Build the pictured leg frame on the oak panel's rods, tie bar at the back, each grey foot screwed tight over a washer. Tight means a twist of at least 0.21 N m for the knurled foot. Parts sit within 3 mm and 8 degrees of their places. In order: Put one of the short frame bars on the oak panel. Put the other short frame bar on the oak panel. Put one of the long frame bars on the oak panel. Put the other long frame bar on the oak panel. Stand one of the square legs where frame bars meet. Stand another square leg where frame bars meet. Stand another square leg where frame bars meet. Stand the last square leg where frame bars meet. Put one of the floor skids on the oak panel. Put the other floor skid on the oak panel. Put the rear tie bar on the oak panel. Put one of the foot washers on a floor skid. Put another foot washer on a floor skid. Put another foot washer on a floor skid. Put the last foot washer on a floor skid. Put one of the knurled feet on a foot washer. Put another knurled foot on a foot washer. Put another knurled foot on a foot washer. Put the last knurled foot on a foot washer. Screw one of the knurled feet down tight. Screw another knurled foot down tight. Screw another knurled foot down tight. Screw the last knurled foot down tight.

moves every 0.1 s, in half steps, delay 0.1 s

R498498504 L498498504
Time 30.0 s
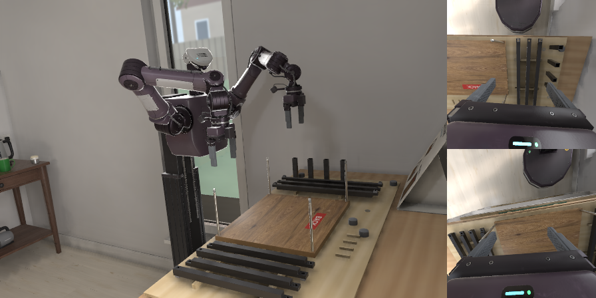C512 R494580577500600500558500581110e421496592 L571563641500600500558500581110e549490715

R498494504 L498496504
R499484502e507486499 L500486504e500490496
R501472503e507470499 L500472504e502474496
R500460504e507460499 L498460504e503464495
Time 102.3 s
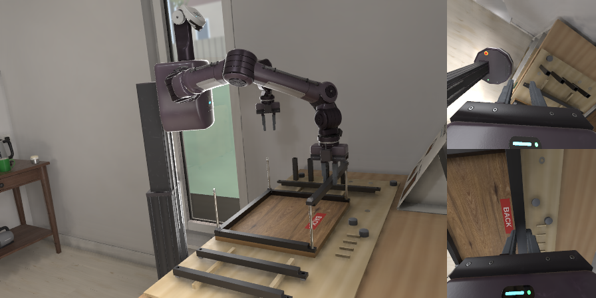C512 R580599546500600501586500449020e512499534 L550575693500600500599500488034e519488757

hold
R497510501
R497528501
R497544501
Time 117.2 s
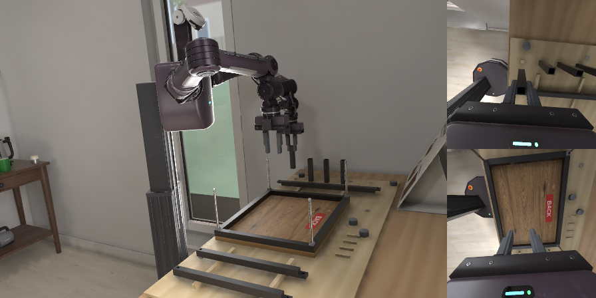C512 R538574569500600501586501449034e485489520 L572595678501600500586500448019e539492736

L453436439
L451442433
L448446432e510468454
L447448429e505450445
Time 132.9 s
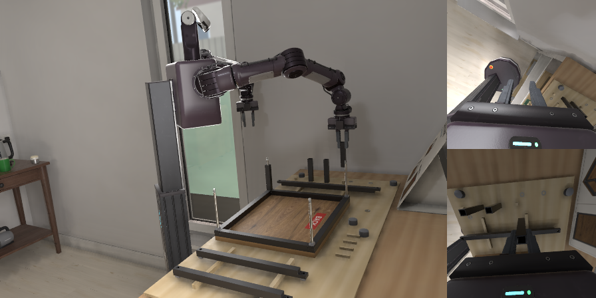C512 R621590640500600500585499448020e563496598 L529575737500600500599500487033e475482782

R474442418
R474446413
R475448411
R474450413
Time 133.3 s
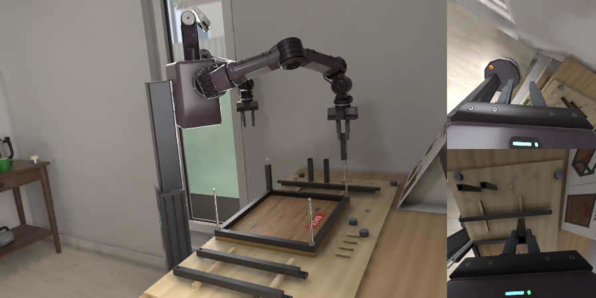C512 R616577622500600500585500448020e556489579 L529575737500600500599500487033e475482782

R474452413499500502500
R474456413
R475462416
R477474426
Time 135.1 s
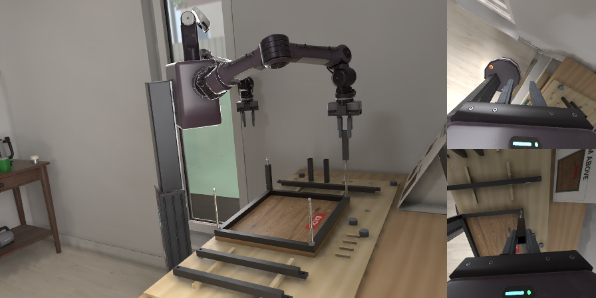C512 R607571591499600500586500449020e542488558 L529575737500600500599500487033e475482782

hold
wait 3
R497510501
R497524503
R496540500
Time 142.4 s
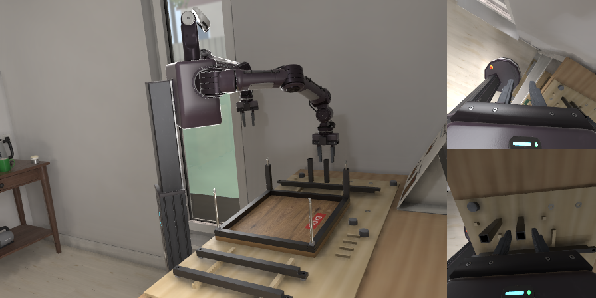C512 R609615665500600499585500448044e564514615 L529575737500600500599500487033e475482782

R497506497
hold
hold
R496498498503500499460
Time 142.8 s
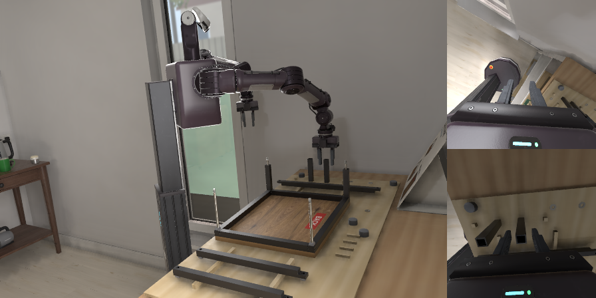C512 R609616665500600499585500448044e564515615 L529575737500600500599499487033e475482782

R496498498503500499460
R499498497500500500460
R499498497500500500463
hold
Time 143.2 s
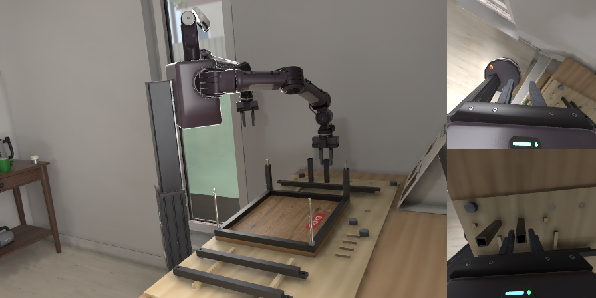C512 R609616665500600500585500448020e564515614 L529575737500600500599499487033e475482782

hold
hold
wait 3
R497484497
R496468494
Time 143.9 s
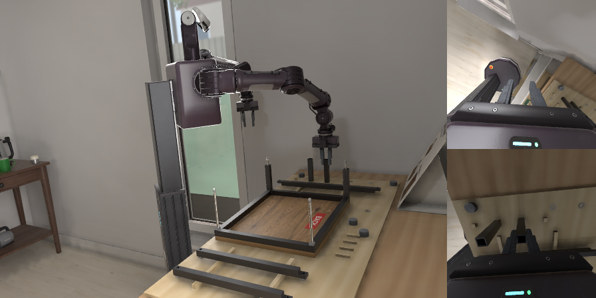C512 R609615665500600500585500448020e564514614 L529575737500600500599500487033e475482782

R497452488500496500500
R494442480500494500500
R492428470500492500500
R492420459500488500500
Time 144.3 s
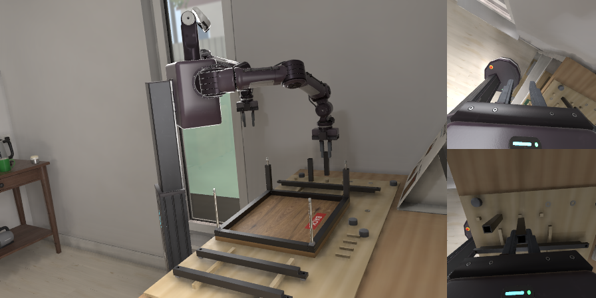C512 R608603662501600500588500452020e564506606 L529575737500600500599500487033e475482782

R490420449500484500500
R488426440499482502500e489448448
R490432431499480502500e483442450
R488438426500478500500e479446446
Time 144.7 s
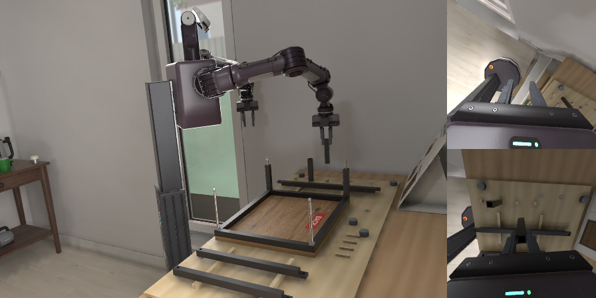C512 R606586649500600500593500464020e562494593 L529575737500600500599500487033e475482782

R486442425500476500500
R486446425500476500500
R488454435499480502500
R491462447499484502500
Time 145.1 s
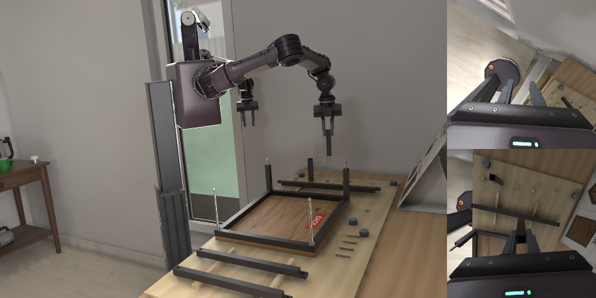C512 R604575633500600501598500481020e555487579 L529575737500600500599499487033e475482782

R493472462500488500500
R494482475500492500500
R495490487
hold
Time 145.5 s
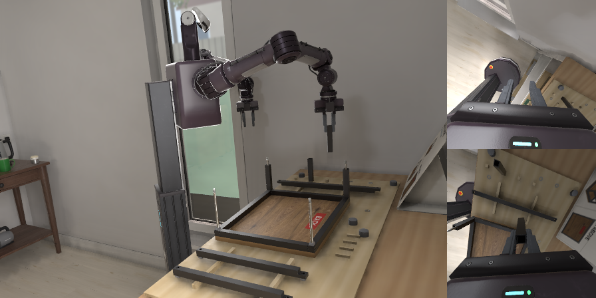C512 R603571627500600501599500487020e553485575 L529575737500600500599500487033e475482782

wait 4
R497498501
hold
hold
hold
B499498497
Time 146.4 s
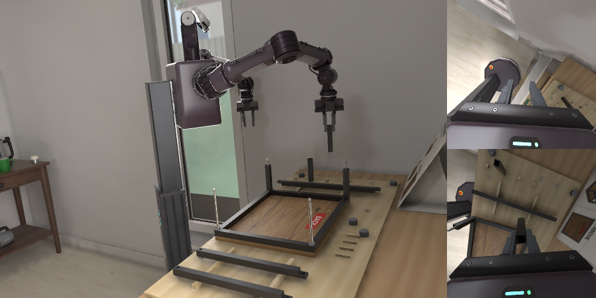C512 R603571628500600500599500487020e553485575 L529575737500600500599500487033e475482782

B496494487
B493489473
B489483460
B485478448
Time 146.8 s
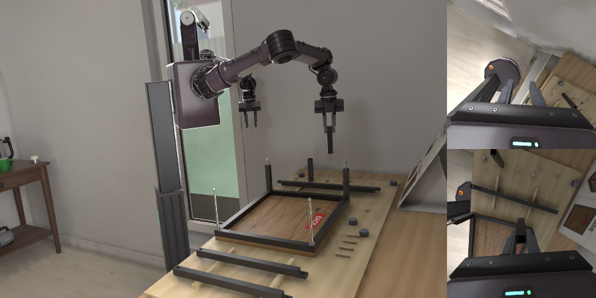C512 R599570613500600500598500480020e545485562 L534575727500600499598499479033e483482775

B482474439
B480472432
B478471429
B478471427
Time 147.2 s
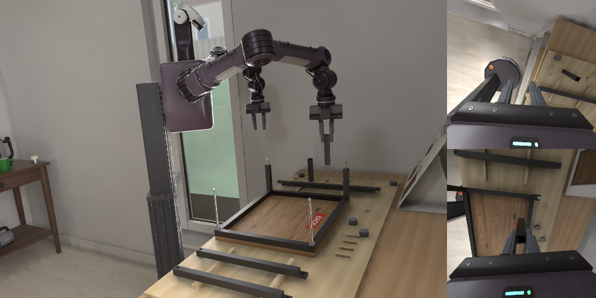C512 R582571569500600501592500460020e518485532 L541575695500600500592500460033e501482754

R496496505498500499500 B479471429
B481473434
B483476442
B486480451
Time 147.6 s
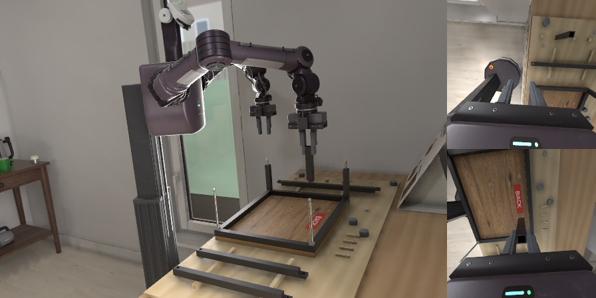C512 R556571532501600500582500442020e487485509 L541575663500600500582500442033e515482729

B489484462
B493490476
B497496490
hold
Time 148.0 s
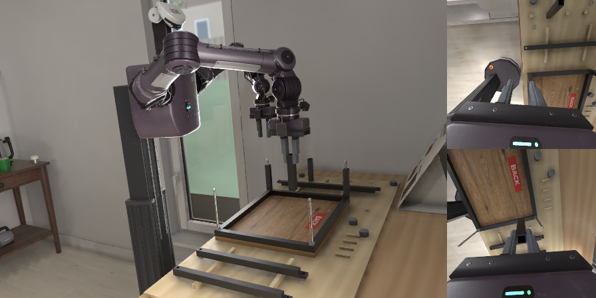C512 R543571518501600500577500436020e474485502 L539574650501600500577500436033e518482719

hold
hold
hold
hold
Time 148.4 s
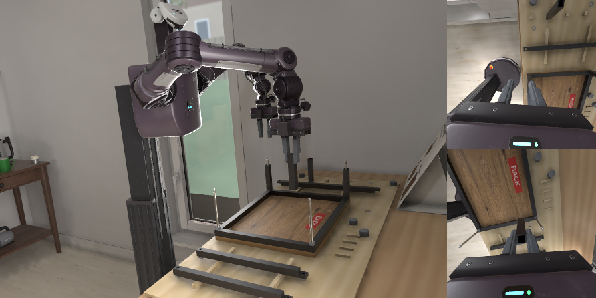C512 R545571520500600500577500436020e474485502 L540575652500600500577500436033e518482719

hold
hold
hold
hold
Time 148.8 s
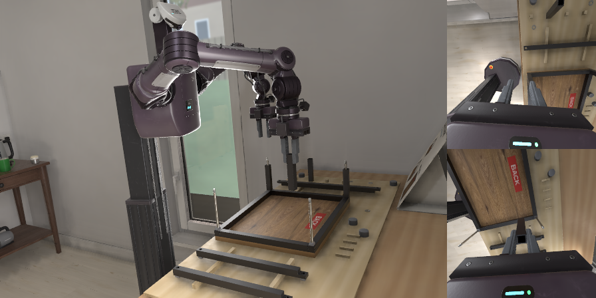C512 R544571519500600500577500436020e474485502 L540575651500600500577500436033e518482719

R502496490500498500500
R506494478500494500500e508488510
R511492466500492500500e512480517
R517490457500490500500
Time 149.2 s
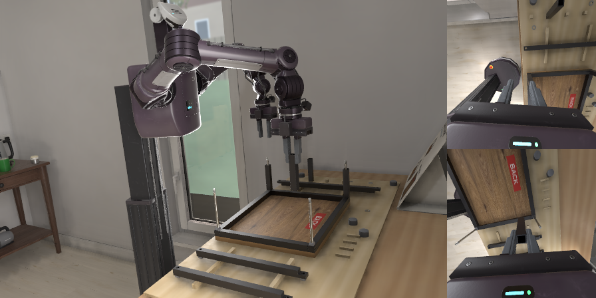C512 R546570515500600500579500439020e474483503 L540575651500600500577500436033e518482719

R523492451498490499500
R521496450498488499500
R517500459500490500500
R512502468500492500500
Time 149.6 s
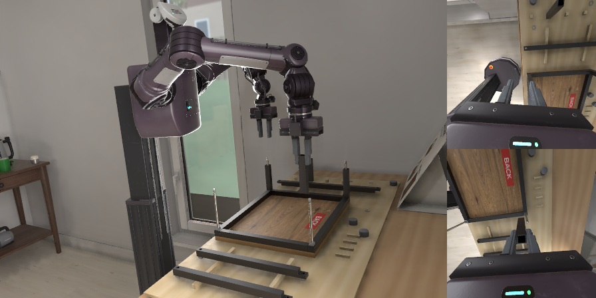C512 R551569505500600500584500446020e478483506 L540575651500600500577500436033e518482719

R507504479
R501506487499498497500
R498504495
hold
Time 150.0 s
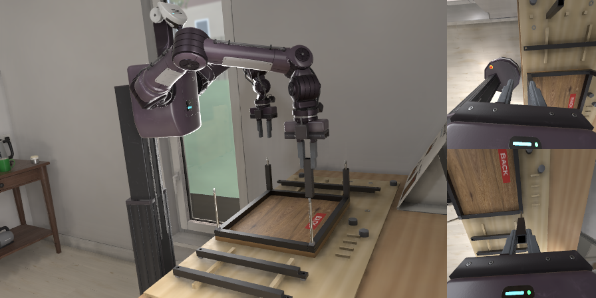C512 R553571501501600500585499448020e479484506 L540575651500600500577500436033e518482719

hold
hold
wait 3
R497510501
R496524500
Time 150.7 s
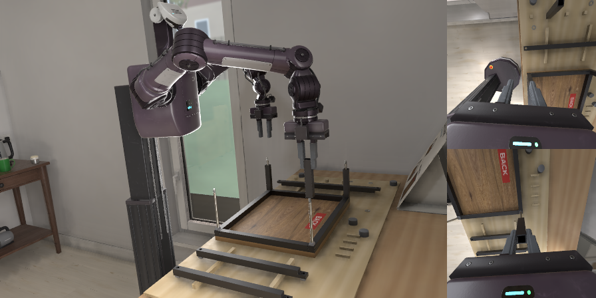C512 R553571501501600500585499448020e479484506 L540575651500600500577500436033e518482719

R496540500
R495554502
R496568500500498500500
R496576500e521550498
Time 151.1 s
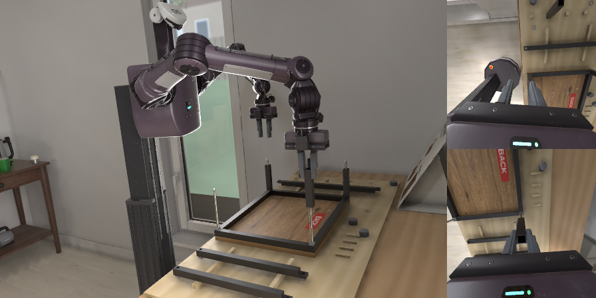C512 R553581501501600500585499448020e480490505 L540575651500600500577500436033e518482719

R497578501500500500500e519558498
R497574501e516560499
R497562501
R497550501
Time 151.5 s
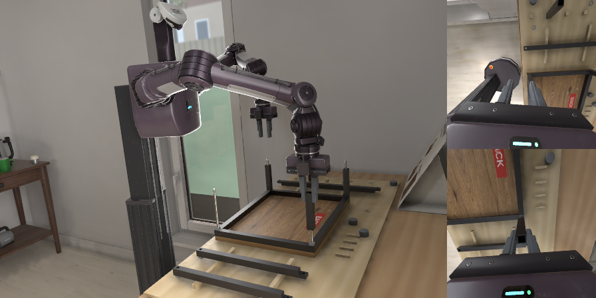C512 R552599501500600500586500448020e483501504 L540575651500600500577500436033e518482719

R498534504
R497522503
R497512501
R499508502
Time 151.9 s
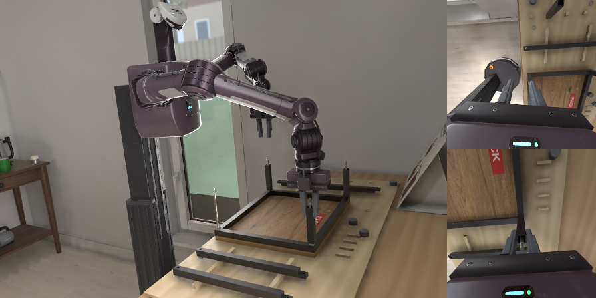C512 R552606501500600500586500448020e484504504 L540575651500600500577500436033e518482719

hold
hold
R497500501500500500514
hold
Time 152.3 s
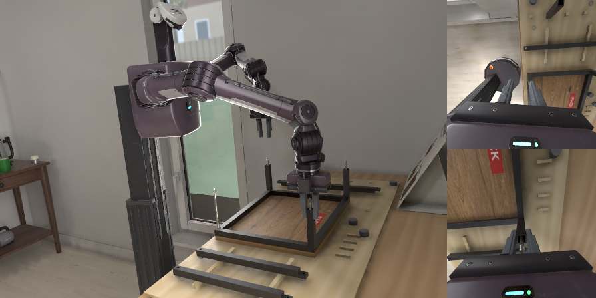C512 R553607501500600500586500448020e485505505 L540575651500600500577500436033e518482719

hold
hold
hold
hold
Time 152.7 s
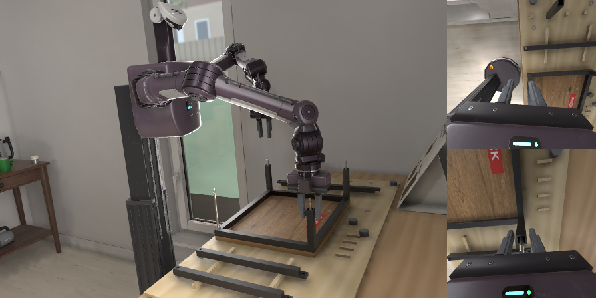C512 R553607501500600500586500448034e485505505 L540575651500600500577500436033e518482719

R497494501 L499500502500500500510
R497482501 L512504508
R497464501 L526512514500498500500
R497446503 L541520521500496500500
